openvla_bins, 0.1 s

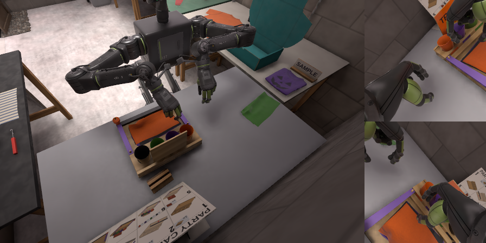R -48 -37 761, 1 59 81, 78 50 -38, 44, tips 15 17 124, 24 76 126, 7 76 125, -10 40 66, -21 39 59. L 101 -123 820, 1 60 80, -32 -76 57, 44, tips 15 -17 124, 23 -76 126, 6 -76 126, -10 -40 66, -22 -39 60. Base. Camera 725, 1 -56 -83

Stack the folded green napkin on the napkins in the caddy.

144 124 132 128 128 128 117 128 128 128 128 128 128 128 128 128 128 128 128 128 128 128 144 123 132 128 128 128 116 128 128 128 128 128 128 128 128 128 128 128 128 128 128 128 128 128 128
